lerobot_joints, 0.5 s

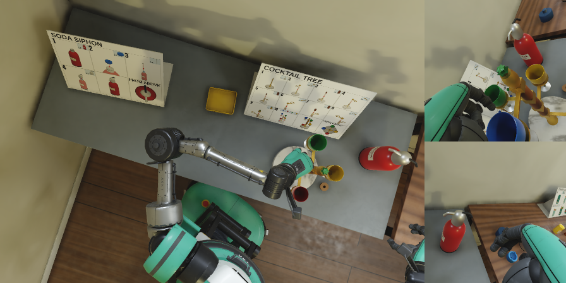R joints 144 71 -108 113 86 -88 67, 461 -301 452, 8 16 -98, 90 -43 0, 58, tips 15 11 124, 24 83 125, 6 84 125, -10 40 66, -21 39 59. L joints 100 43 -72 118 77 -84 49, 439 49 370, 1 1 -100, -91 42 0, 47, tips 15 -5 124, 15 -89 126, 6 -44 68, -10 -42 58, -22 -41 54. Torso joints 319. Base. Camera 293 271 1414, 5 3 -100, 61 -79 1
{"right_j1.pos": 144.0, "right_j2.pos": 71.5, "right_j3.pos": -108.3, "right_j4.pos": 112.5, "right_j5.pos": 85.9, "right_j6.pos": -87.6, "right_j7.pos": 66.9, "right_grip.pos": 60, "right_thumb_x.pos": 14.8, "right_thumb_y.pos": 10.6, "right_thumb_z.pos": 124.2, "right_index_x.pos": 23.9, "right_index_y.pos": 83.5, "right_index_z.pos": 125.0, "right_middle_x.pos": 6.4, "right_middle_y.pos": 83.6, "right_middle_z.pos": 125.4, "right_ring_x.pos": -9.8, "right_ring_y.pos": 40.5, "right_ring_z.pos": 65.9, "right_little_x.pos": -21.1, "right_little_y.pos": 39.2, "right_little_z.pos": 59.3, "left_j1.pos": 100.2, "left_j2.pos": 43.3, "left_j3.pos": -72.0, "left_j4.pos": 117.6, "left_j5.pos": 76.6, "left_j6.pos": -84.2, "left_j7.pos": 49.1, "left_grip.pos": 49, "left_thumb_x.pos": 14.8, "left_thumb_y.pos": -4.5, "left_thumb_z.pos": 124.4, "left_index_x.pos": 14.6, "left_index_y.pos": -88.5, "left_index_z.pos": 125.6, "left_middle_x.pos": 6.3, "left_middle_y.pos": -43.7, "left_middle_z.pos": 67.9, "left_ring_x.pos": -9.9, "left_ring_y.pos": -41.9, "left_ring_z.pos": 58.3, "left_little_x.pos": -22.0, "left_little_y.pos": -40.5, "left_little_z.pos": 53.9, "t1.pos": 318.9, "forward.pos": 0.0, "left.pos": 0.0, "turn_left.pos": 0.0}

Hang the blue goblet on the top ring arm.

{"right_j1.pos": 144.0, "right_j2.pos": 71.5, "right_j3.pos": -108.3, "right_j4.pos": 112.5, "right_j5.pos": 85.9, "right_j6.pos": -87.6, "right_j7.pos": 67.0, "right_grip.pos": 60, "right_thumb_x.pos": 14.9, "right_thumb_y.pos": 10.6, "right_thumb_z.pos": 124.2, "right_index_x.pos": 23.9, "right_index_y.pos": 83.6, "right_index_z.pos": 125.0, "right_middle_x.pos": 6.4, "right_middle_y.pos": 83.7, "right_middle_z.pos": 125.4, "right_ring_x.pos": -9.9, "right_ring_y.pos": 40.5, "right_ring_z.pos": 65.6, "right_little_x.pos": -21.7, "right_little_y.pos": 39.3, "right_little_z.pos": 59.5, "left_j1.pos": 107.0, "left_j2.pos": 48.0, "left_j3.pos": -62.2, "left_j4.pos": 121.6, "left_j5.pos": 89.3, "left_j6.pos": -93.9, "left_j7.pos": 49.3, "left_grip.pos": 50, "left_thumb_x.pos": 14.8, "left_thumb_y.pos": -4.0, "left_thumb_z.pos": 124.4, "left_index_x.pos": 14.7, "left_index_y.pos": -89.6, "left_index_z.pos": 125.6, "left_middle_x.pos": 6.3, "left_middle_y.pos": -43.7, "left_middle_z.pos": 73.9, "left_ring_x.pos": -9.9, "left_ring_y.pos": -40.9, "left_ring_z.pos": 65.3, "left_little_x.pos": -21.6, "left_little_y.pos": -39.3, "left_little_z.pos": 58.8, "t1.pos": 318.9, "forward.pos": 0.0, "left.pos": 0.0, "turn_left.pos": 0.0}
